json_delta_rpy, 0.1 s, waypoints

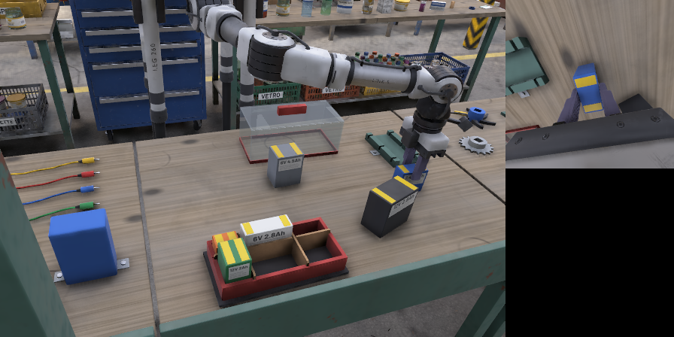R 741 383 860, 0 0 -100, 100 -6 0, 34. Base. Camera 1349 -242 1413, -76 27 -59, 30 95 4

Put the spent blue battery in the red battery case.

{"arm": {"position": {"x": 0.5, "y": -2.1, "z": 43.6}, "rotation": {"roll": 0.1, "pitch": 0.0, "yaw": 0.6}, "grip": 0.00}, "base": {"forward": 0.5, "left": -0.1, "turn_left": 0.0}}
